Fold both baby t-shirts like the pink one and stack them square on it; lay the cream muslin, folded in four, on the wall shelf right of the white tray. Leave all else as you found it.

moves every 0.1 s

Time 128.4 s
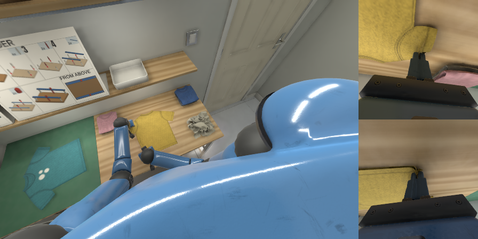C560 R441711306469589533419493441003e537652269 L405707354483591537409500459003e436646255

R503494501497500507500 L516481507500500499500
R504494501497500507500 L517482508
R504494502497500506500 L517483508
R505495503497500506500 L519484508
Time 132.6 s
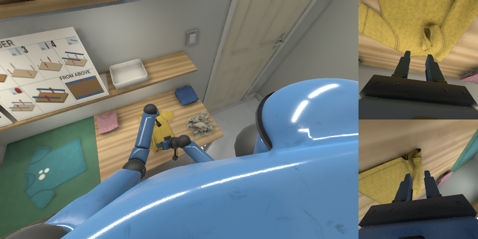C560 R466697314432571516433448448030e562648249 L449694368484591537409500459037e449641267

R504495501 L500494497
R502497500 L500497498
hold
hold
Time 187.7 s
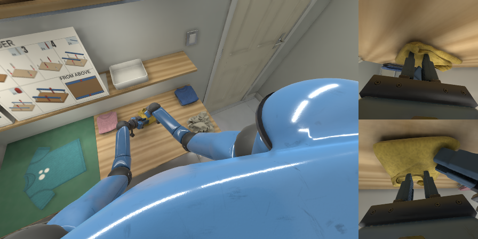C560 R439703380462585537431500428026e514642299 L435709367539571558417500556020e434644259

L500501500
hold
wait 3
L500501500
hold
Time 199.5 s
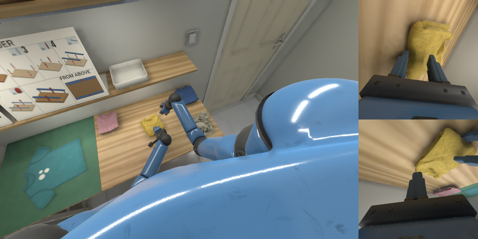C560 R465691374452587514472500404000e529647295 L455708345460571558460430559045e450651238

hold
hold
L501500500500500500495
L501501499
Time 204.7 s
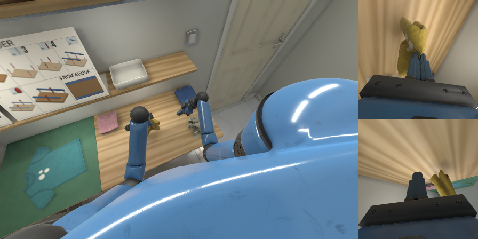C560 R497684367438579501498500400000e541650287 L449663340487592537458461582005e448648250

hold
L500500499
hold
hold
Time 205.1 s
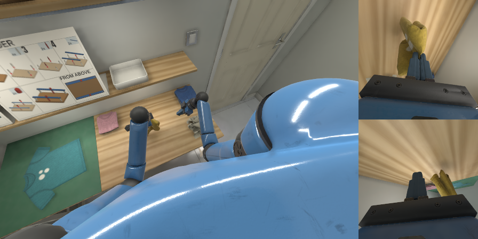C560 R497684367438579501498500400000e541650287 L449663340487592537458461582005e448649250

hold
hold
hold
hold
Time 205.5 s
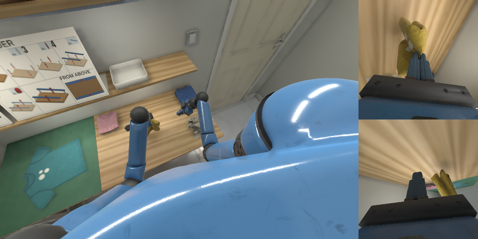C560 R497684367438579501498500400000e541650287 L449663340487592537458461582005e448649250

hold
hold
hold
hold
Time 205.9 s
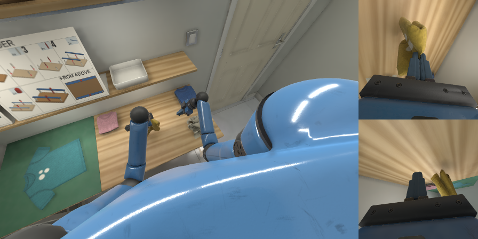C560 R497684367438579501498500400000e541650287 L449663340487592537458461582005e448649250

hold
hold
hold
hold
hold
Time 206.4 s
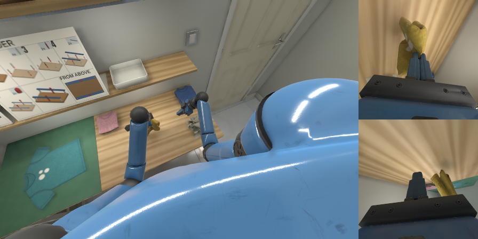C560 R497684367438579501498500400000e541650287 L449663340487592537458461582005e448649250

hold
L497499498500496498500
L494498497500492496500
L490498495500489494500
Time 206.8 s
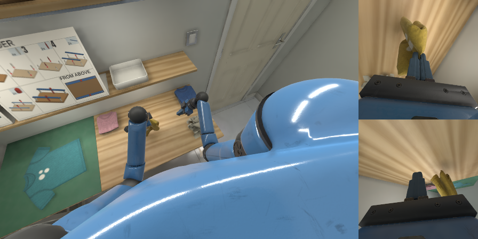C560 R497684367438579501498500400000e541650287 L448662339488592536450463578005e447649250

L488497493501486493500
L488497493501484493500
L488497493501484493500
L488498493501484493500
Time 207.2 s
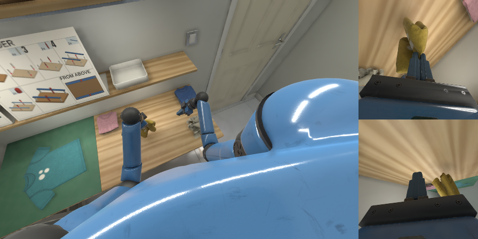C560 R497684367438579501498500400000e541650287 L442661336490593535429469563005e446649248

L488498494501484493500
L488498494501484493500
L488499494501484493500
L488500494502484493500
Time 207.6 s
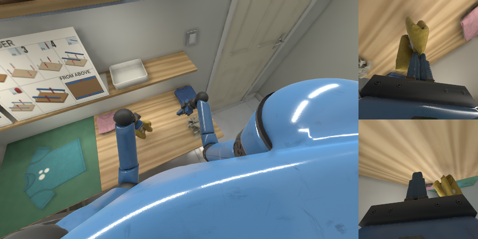C560 R497684367438579501498500400000e541650287 L437661334492594534413477542005e444649247

L488499494502484494500
L488499494501484495500
L488500495501484495500
L488500495502484494500
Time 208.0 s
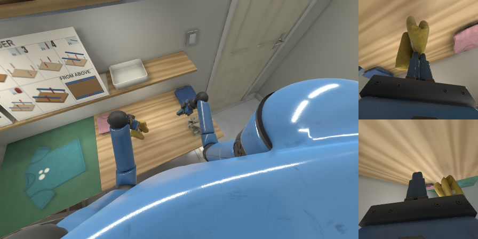C560 R497684367438579501498500400000e541650287 L431661331491593535403484519005e443650245

L489499495502484494500
L489499495502483495500
L489500495502483495500
L489500495501484495500
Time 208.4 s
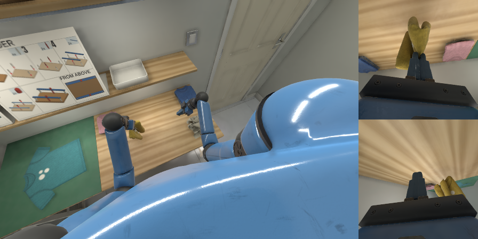C560 R497684367438579501498500400000e541650287 L426661329490593535401492493004e442650243

L489500495501484495500
L489499495502483495500
L488499494502483494500
L488500494502484494500
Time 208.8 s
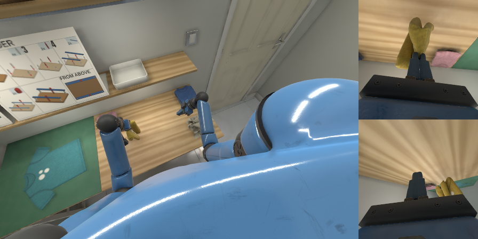C560 R497684367438579501498500400000e541650287 L421661327490593535405501468004e441650242

L488500495502484495500
L489500495502484495500
L488500494502484495500
L488499495502484495500
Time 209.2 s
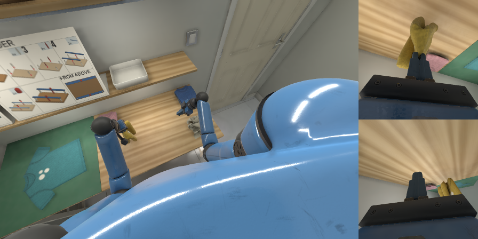C560 R497684367438579501498500400000e541650287 L416661324488593535417510446004e440651240

L487499495502483495500
L487499495502483495500
L487500495503484495500
L487500496503484495500
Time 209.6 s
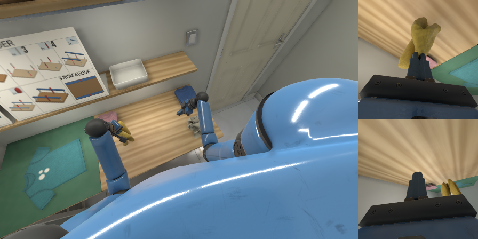C560 R497684367438579501498500400000e541650287 L410661322487593535434518427004e439651239

L487499496502484495500
L487499496502484495500
L486500496503483494500
L486500496503483494500
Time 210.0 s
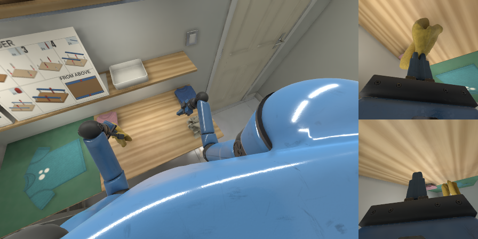C560 R497684367438579501498500400000e541650287 L404661321486593535457526414004e438651239

L486499497502484495500
L486499497503484495500
L486500497504484495500
L485500497505484495500
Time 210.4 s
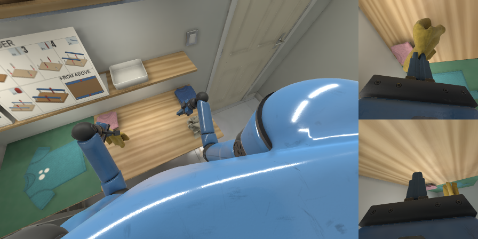C560 R497684367438579501498500400000e541650287 L398661320485592536478532408004e437651239

L484500497506485495500
L482499498507485496500
L481499499508485496500
L482500500508485495500
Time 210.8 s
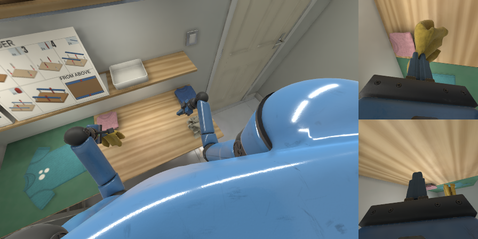C560 R497684367438579501498500400000e541650287 L390661319482589543506544410004e436651237

L483500502508485495500
L484500504508485496500
L485500505508486496500
L486499507510490498500
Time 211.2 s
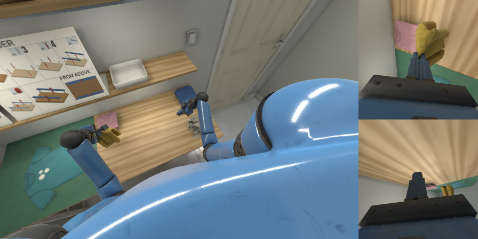C560 R497684367438579501498500400000e541650287 L382661321479584549527554420004e436651236

L487499510513494502500
L487500515515497505500
L486500518516499506500
L485500521517499506500
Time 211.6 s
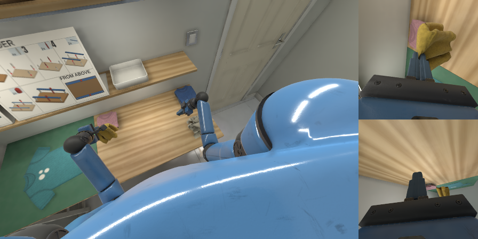C560 R497684367438579501498500400000e541650287 L376661328471570566526572436004e438652232

L484500525517499507500
L484501528516499507500
L485501529516499507500
L488500524513500505500
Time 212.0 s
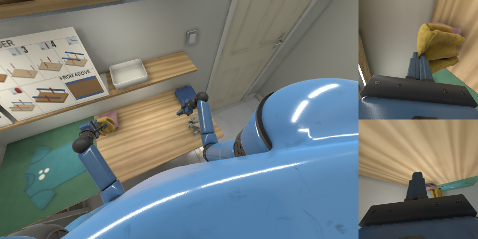C560 R497684367438579501498500400000e541650287 L369662340464549579520587455004e438652232

L492500517509500504500
L496500509
L499499503502500501500
hold
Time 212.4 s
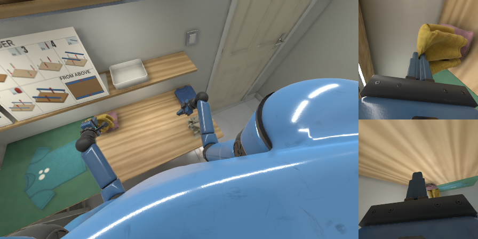C560 R497684367438579501498500400000e541650287 L368662344463543582517590461004e437652233

hold
hold
R500500500
hold
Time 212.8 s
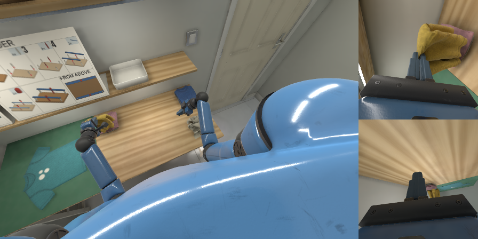C560 R497684367438579501498500400000e541650287 L368662344463543582517590461004e437652233

hold
hold
hold
hold
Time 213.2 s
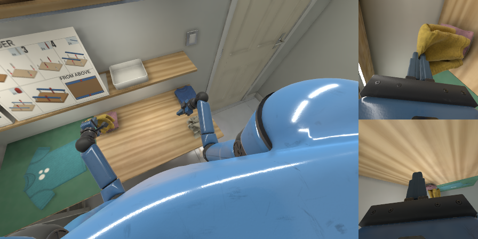C560 R497684367438579501498500400000e541650287 L368662344463543582517590460004e437652233

hold
hold
hold
hold
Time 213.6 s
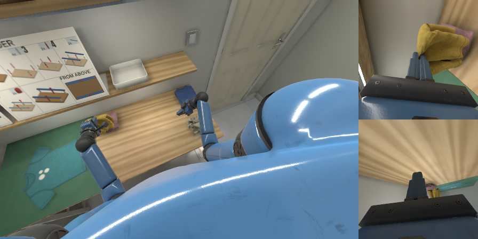C560 R497684367438579501498500400000e541650287 L368662344463543582517590460004e437652233

hold
hold
hold
hold
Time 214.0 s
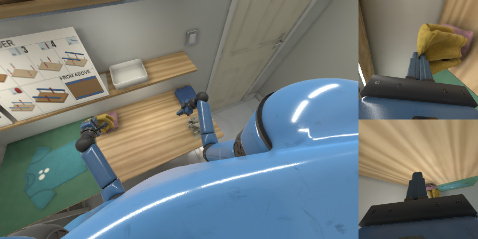C560 R497684367438579501498500400000e541650287 L368662344463543582517590460004e437652233

hold
hold
hold
hold
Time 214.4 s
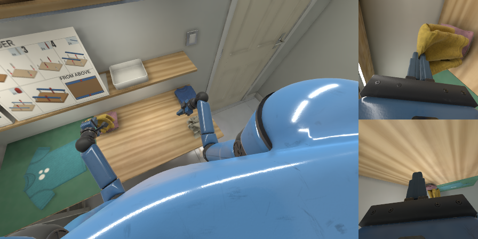C560 R497684367438579501498500400000e541650287 L368662344463543582517590460004e437652233

hold
hold
hold
hold
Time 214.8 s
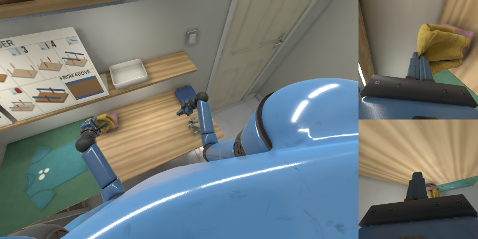C560 R497684367438579501498500400000e541650287 L368662344463543582517590460004e437652233

hold
hold
hold
L498500504502500500500
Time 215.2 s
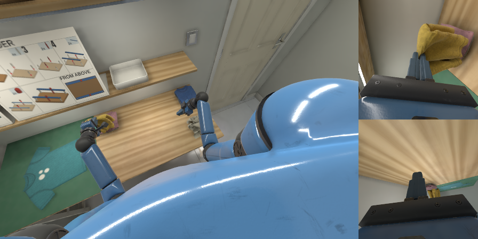C560 R497684367438579501498500400000e541650287 L368662344463543582517590461004e437652233

L496500510504500501500
L494501515505500503500
L492501519507500503500
L491500520508500503500
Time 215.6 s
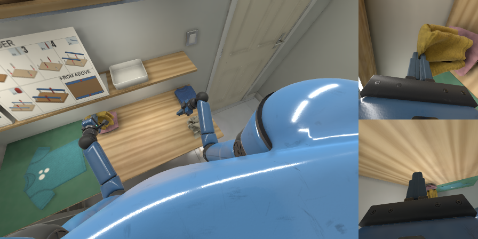C560 R497684367438579501498500400000e541650287 L364662351462534586514594469004e435651236

L492500520507500503500
L492500520507500503500
L492500519507500503500
L491500519506500503500
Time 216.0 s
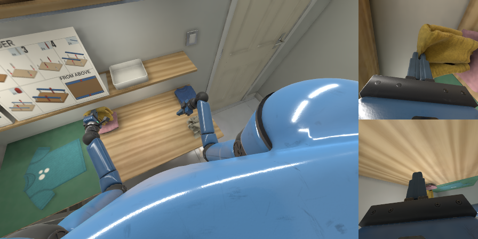C560 R497684367438579501498500400000e541650287 L361662360460523589510597479004e431649242

L491500519504500502500
L491500519503500501500
L491500520503500501500
L492500520503500501500
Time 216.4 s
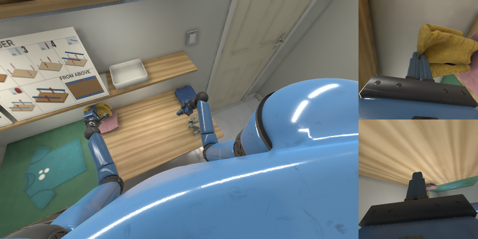C560 R497684367438579501498500400000e541650287 L356663369460518590508598484004e426647250

L492500520503500502500
L492500519
L491502518
L491504518
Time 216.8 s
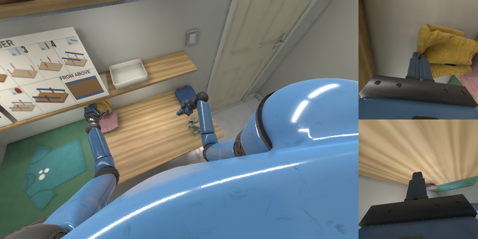C560 R497684367438579501498500400000e541650287 L353664378460515590506599486004e421642258

L492506518499500499500
L494506514498500499500
L496504509
L498502504
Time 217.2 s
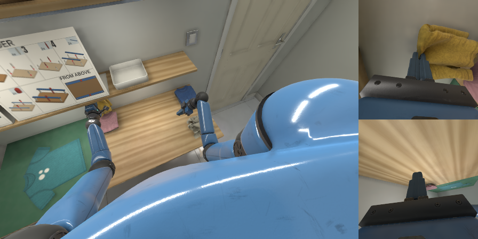C560 R497684367438579501498500400000e541650287 L350666383460517590507599484004e417638265

L500500501
hold
hold
hold
hold
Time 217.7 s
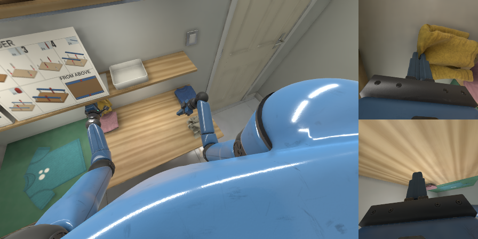C560 R497684367438579501498500400000e541650287 L350666383460517590507599484004e417637266

L499504503499500499500
L498509505498500499500
L498513504497500499500
L499517501497500498500
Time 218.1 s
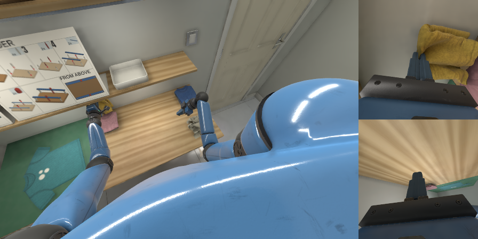C560 R497684367438579501498500400000e541650287 L350671385460521589509598481004e415635268

L502517496497500498500
L504517491496500499500
L505516488496500499500
L505514488497500498500
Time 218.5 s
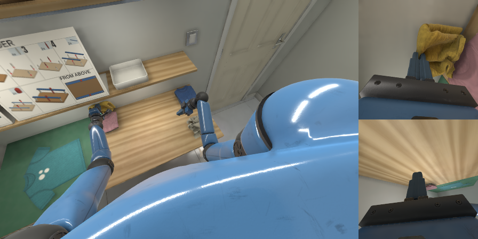C560 R497684367438579501498500400000e541650287 L351678381461527588511596475004e416636267

L506515487498500498500
L506514487498500499500
L506513486497500499500
L506512486497500499500
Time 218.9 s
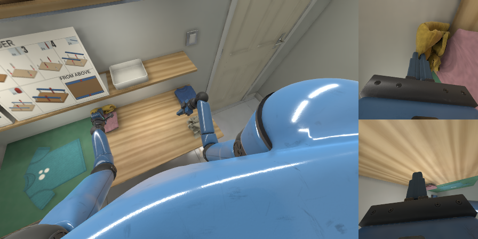C560 R497684367438579501498500400000e541650287 L354685375462531587513595471004e419640262

L506513485498500499500
L506513486498500499500
L506513486498500499500
L507513485498500499500
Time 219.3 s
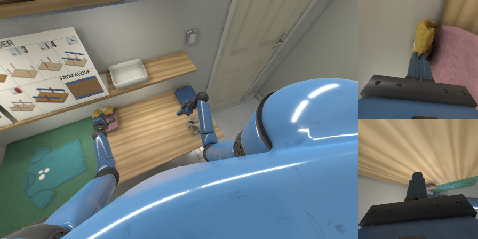C560 R497684367438579501498500400000e541650287 L357691369462535586514594468004e421643258

L507512485497500499500
L507511485497500499500
L506510485498500499500
L507511485498500499500
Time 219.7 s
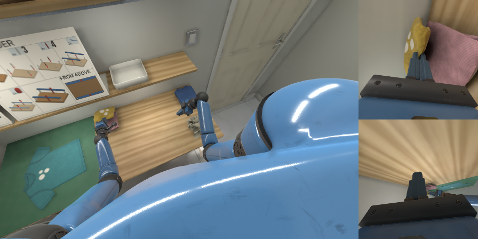C560 R497684367438579501498500400000e541650287 L359696362463538584516592465004e425646252

L507510485497500499500
L507509484497500499500
L507509483498500498500
L507508484498500499500
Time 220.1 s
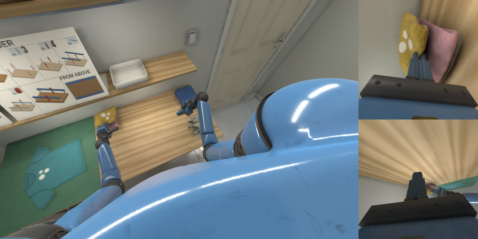C560 R497684367438579501498500400000e541650287 L363700355463542583518591461004e428648246

L506506487498500499500
L504504491
L502501496499500500500
hold
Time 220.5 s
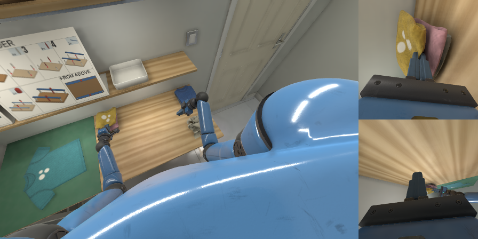C560 R497684367438579501498500400000e541650287 L364701352464544582518590460004e430649243

hold
hold
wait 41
L500500498500499500500
L501500497500498500500
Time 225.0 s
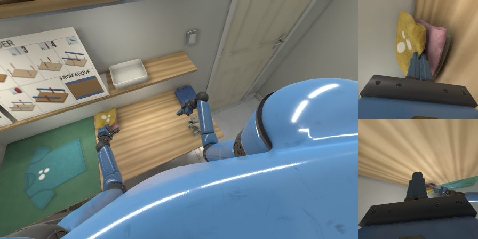C560 R497684367438579501498500400000e541650287 L364701352463544582518590460004e431649243

L503501496500497499500
L503501495499496499500
L503501495499496499500
L503501495499495500500
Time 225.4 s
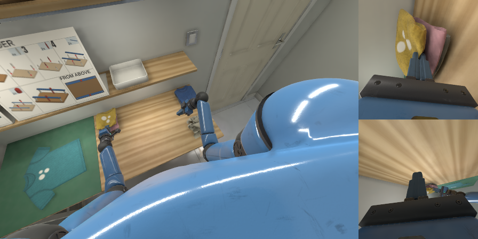C560 R497684367438579501498500400000e541650287 L365701350460545580520589460004e433650241

L503501495499495500500
L503500495500496499500
L502500496500497499500
L501500498500497500500
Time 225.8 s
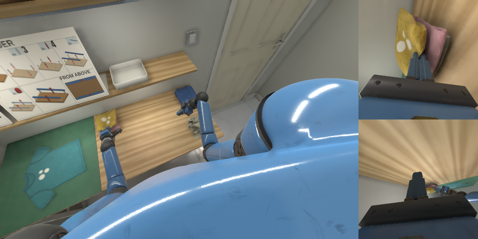C560 R497684367438579501498500400000e541650287 L366701348454545577524589461004e435650239

L501500499
hold
hold
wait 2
L500498499
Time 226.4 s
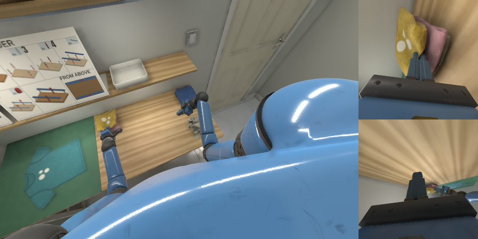C560 R497684367438579501498500400000e541650287 L367701348453545576524589462004e435651239

L500496499
L500492500499499500500
L500490500
L501491499500498500500
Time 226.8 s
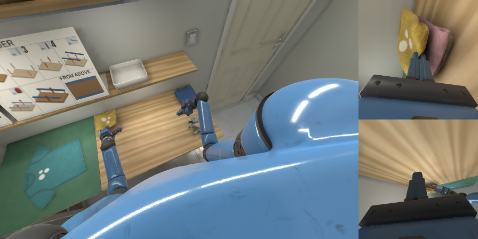C560 R497684367438579501498500400000e541650287 L367699347452546575524589461004e436651238

L501491498500498499500
L502491498499498499500
L503492497
L504494495499498500500
